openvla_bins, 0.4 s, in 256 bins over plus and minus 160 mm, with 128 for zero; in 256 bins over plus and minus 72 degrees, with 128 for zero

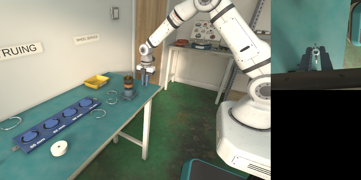R 64 -45 926, -1 87 49, 87 25 -43, 16. Base. Camera 460, 1 -87 -49

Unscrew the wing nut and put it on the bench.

132 144 141 128 120 123 1 128 128 128
